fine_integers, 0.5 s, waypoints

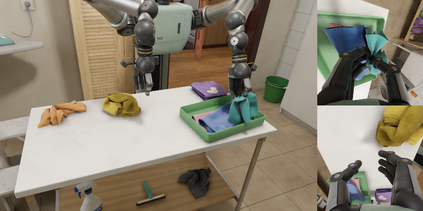R 532 -295 949, 0 0 -100, -100 -1 0, 40, tips 0 -30 145, 23 28 147, 0 28 147, -23 28 147. L 699 79 921, 38 0 -92, 92 2 38, 0, tips 0 5 142, 23 -4 144, 0 -13 147, -23 -4 145. Base. Camera 1327 -592 1374, -78 36 -51, 40 92 3
53189,-29506,94886,22271,-22135,-50,4016,0,-2970,14544,2303,2778,14686,0,2815,14654,-2303,2755,14686,69912,7866,92113,19876,20200,3922,0,0,486,14226,2303,-420,14424,0,-1269,14741,-2303,-411,14455,0,0,0

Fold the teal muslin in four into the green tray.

53209,-29493,94877,22271,-22136,-47,3992,0,-2986,14538,2303,2790,14679,0,2827,14648,-2303,2792,14694,66654,7878,90753,20038,20361,3668,0,0,-144,13924,2303,-360,14403,0,-305,14388,-2303,-321,14391,-3,-12,-2
